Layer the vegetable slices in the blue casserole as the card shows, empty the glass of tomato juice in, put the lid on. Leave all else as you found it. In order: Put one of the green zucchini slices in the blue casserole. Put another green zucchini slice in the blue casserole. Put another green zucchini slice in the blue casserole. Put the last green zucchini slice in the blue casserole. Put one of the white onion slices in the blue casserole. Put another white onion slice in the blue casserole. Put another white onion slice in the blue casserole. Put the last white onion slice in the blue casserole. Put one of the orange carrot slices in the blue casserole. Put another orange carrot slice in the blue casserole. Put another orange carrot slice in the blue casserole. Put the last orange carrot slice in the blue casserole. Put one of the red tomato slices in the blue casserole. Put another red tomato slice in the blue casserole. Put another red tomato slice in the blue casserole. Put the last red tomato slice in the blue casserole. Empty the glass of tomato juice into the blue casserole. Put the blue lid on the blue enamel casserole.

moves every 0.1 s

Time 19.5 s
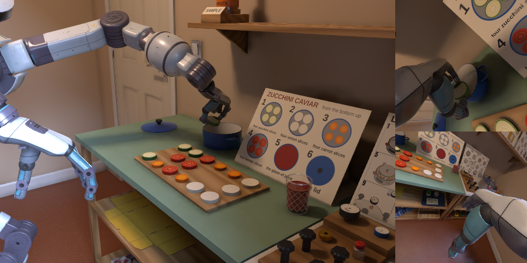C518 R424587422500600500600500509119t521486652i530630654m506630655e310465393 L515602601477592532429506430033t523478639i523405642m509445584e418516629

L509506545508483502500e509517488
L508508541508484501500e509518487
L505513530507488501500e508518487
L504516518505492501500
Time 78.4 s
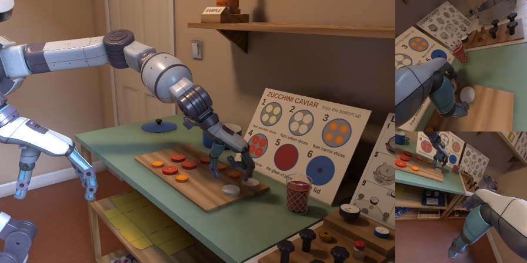C518 R424587422500600500600500509119t521486652i530630654m506630655e310465393 L524617502501600500402501520042t521485648i521399648m508446593e428531595

L501509498e500501495
L501517497e501507493
L501519497
L501516500
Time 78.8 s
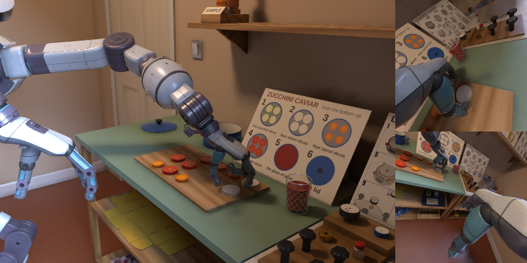C518 R424587422500600500600500509119t521486652i530630654m506630655e310465393 L525624501501600500402501520042t521485648i521399648m508446593e429533593

L500512501
L500508501
L500505500
L500503500
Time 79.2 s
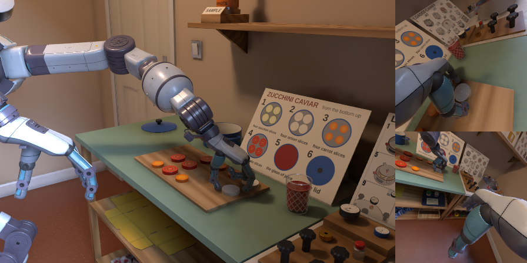C518 R424587423500600500600500509119t521486652i530630654m506630655e310465393 L525626501501600500402501520042t521485648i521399648m508446593e429536592

L500503500
hold
hold
L499507500t501497494i501504495
L499510500500500499500t502495491i502505492
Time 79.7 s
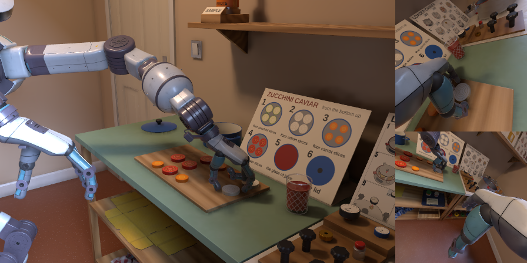C518 R424586423500600500600500509119t521486652i530630654m506630655e310465393 L524627501500600500402500520039t521483645i522402645m508446593e429536592

L500510500i501503495
Lt501497500i500502500m500500499
Lt501494500i501506499m500500496
Lt501500499i500500498m500499500
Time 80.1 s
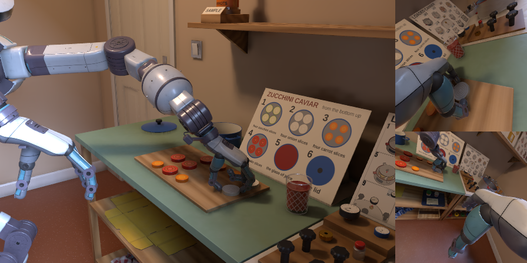C518 R424586423500600500600500509119t521486652i530630654m506630655e310465393 L524628501501600500402501520032t522478640i523407642m509446591e429537592

Lt501500500i500498500m500500501
Lt501497499i500502500m500500501
Lt501493499i501506499m500500496
Lt501494498i501505498
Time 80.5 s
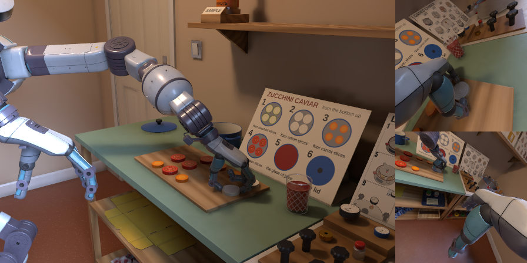C518 R424587423500600500600500509119t521486652i530630654m506630655e310465393 L525629501501600500402501520030t523477639i524407641m509445590e429537592

Lt500496499m500500496
Lt500498499i500501499m500500496
Lm500500496
L500501500t501499499m500500496
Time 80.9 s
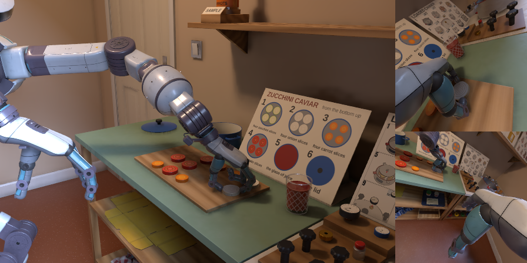C518 R424587423500600500600500509119t521486652i530630654m506630655e310465393 L525629501501600500402501520031t523477638i524407640m509445585e429537592

Lm500500496
Lm500500498
L500498500
L500495500m500500501
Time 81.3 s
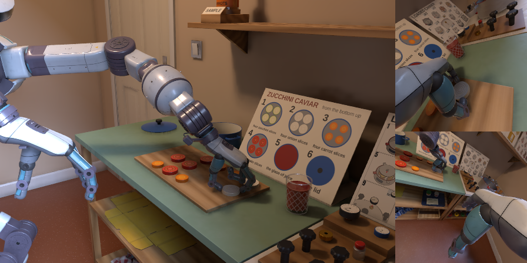C518 R424587423500600500600500509119t521486652i530630654m506630655e310465393 L524629501501600500402501520031t524477637i524407640m509445582e429537593

L500491500
L500488500m500500501e499489500
L500485500
L500483500500499500500i500501499m500500501
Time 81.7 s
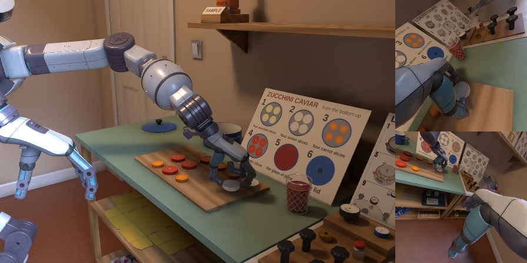C518 R424587423500600500600500509119t521486652i530630654m506630655e310465394 L525624501501600500402501520031t524477637i524407640m509445583e429534593

L501479505499498500500
L501474511498497499500
L501468523497494498500e495477524
L501463533496491498500t500498499e492472531
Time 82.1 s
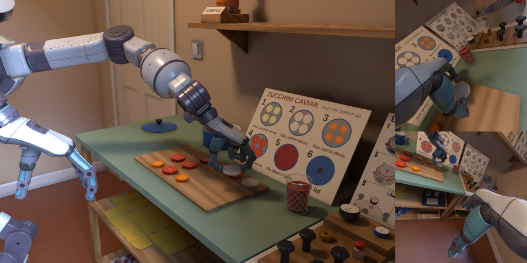C518 R425587422500600500600500509119t521486652i530630654m506630655e310465394 L525612508504600497401504513031t524477637i524406639m509445584e427527599

L502461540495488497500e491474535
L501463541495488497500e489477537
L502467544495488498500e488479536
L503472547495488498500e487482536
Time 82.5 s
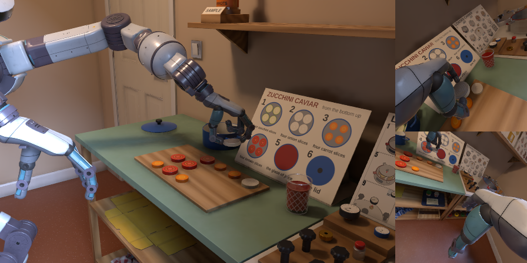C518 R424587423500600500600500509119t521486652i530630654m506630655e310465393 L526596526510599490401509495031t524477637i524406639m509445584e423516615

L503482550495488497500e486489538
L503488553495488497500e486495539
L503495555495488498500e485499539
L503498556495488497500e485500537
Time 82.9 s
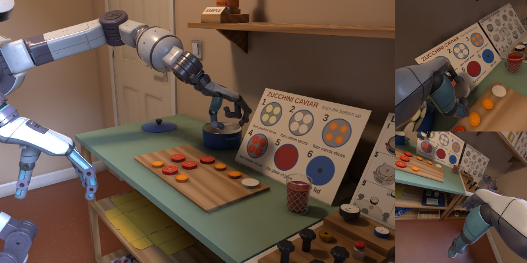C518 R424587423500600500600500509119t521486652i530630654m506630655e310465394 L528592548516597484404512476031t524477637i524406639m509445584e417514631

L502501555495488497500e485502535
L502500555495488497500e484503534
L502501555495488498500e485505531
L503501555495488497500e484507531
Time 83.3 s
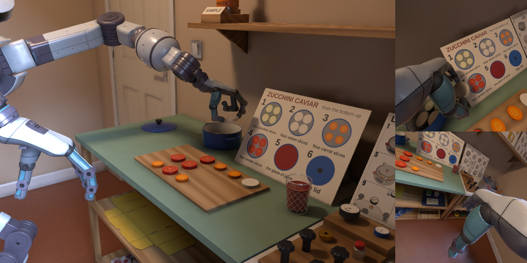C518 R424587423500600500600500509119t521486652i530630654m506630655e310465394 L529592571524595480410514459031t524477637i524406639m509445584e410515646

L503502555495488497500e483507530
L502505555495488497500e484509528
L503511553495488497500e485511525
Re499502498 L503517550495488497500e487514522
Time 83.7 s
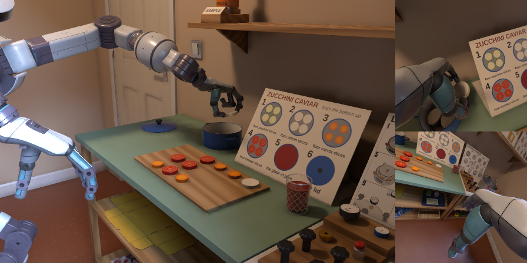C518 R424587423500600500600500509119t521486652i530630654m506630655e310465394 L531595594532592478419514442031t524477637i524406639m509445584e403519658

L502527545495488497500e490520519
L502531539495489497500e493521515
L501531527497492498500e497520509
L501522516498495498500e499514504
